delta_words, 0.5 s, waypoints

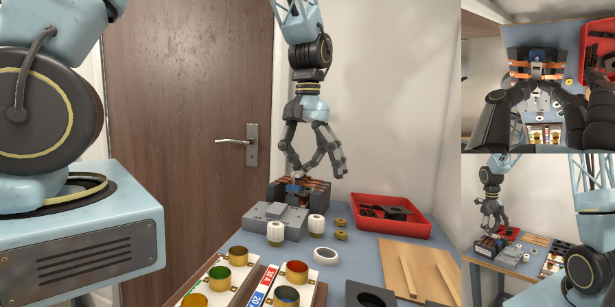R 190 137 654, -2 100 0, 84 1 -54, 0, tips 0 -14 175, 30 95 176, 0 9 176, -30 94 176. Camera 264, 0 17 99, 100 0 0

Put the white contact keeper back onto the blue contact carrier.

R left 1 down 9 near 1 tipleft 1t500515493i500500500m500477488r500500500
